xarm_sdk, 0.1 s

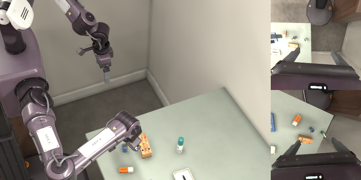R 386 -301 180, 5 47 -88, -46 79 40, 110. L 374 -42 332, 0 0 -100, 0 100 0, 110. Camera 78 -1252 1652, 22 61 -76, 94 -33 1
right.set_servo_cartesian([386.2, -300.6, 180.4, 155.8, 15.0, -156.5])
right.set_gripper_position(850)
left.set_servo_cartesian([374.0, -42.3, 331.7, 179.9, -0.1, -180.0])
left.set_gripper_position(850)

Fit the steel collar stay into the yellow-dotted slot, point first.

right.set_servo_cartesian([399.2, -273.6, 167.4, 156.5, 17.8, -146.9])
left.set_servo_cartesian([374.0, -42.1, 331.6, 179.9, -0.1, -180.0])
